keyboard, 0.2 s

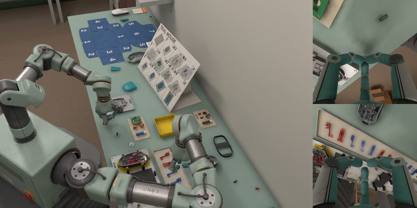R 109 1041 717, 0 100 1, 27 1 -96, 13, tips 0 -14 132, 12 7 132, -13 7 133. L -226 1146 1052, 0 100 0, 0 0 -100, 5, tips 0 11 132, 9 -6 132, -9 -5 132. Base. Camera 1175, 1 70 72, 100 -1 0

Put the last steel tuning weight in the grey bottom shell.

L> d4 r10 w30 q8 x5
